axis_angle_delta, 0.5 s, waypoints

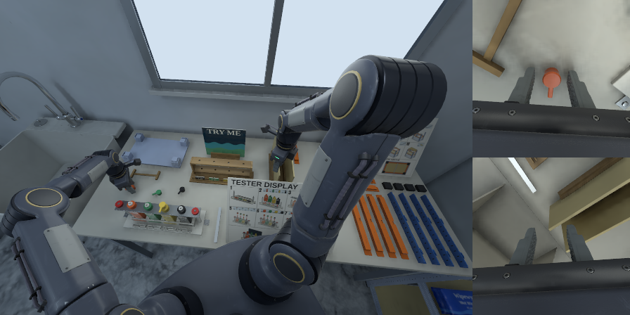R 349 -361 212, 0 0 -100, 50 -87 0, 42. L 640 246 16, 0 0 -100, -100 -1 0, 44. Base. Head -25 52. Camera 42 -32 798, 56 -26 -79, -42 -91 0

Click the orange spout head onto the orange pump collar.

right position: 0.0 0.0 0.0
left position: 0.0 0.0 0.0; rotation: 0.58 -0.79 0.17 0.1; gripper: 1.5
base: 0.0 0.0 0.0
head: 0.1 0.0
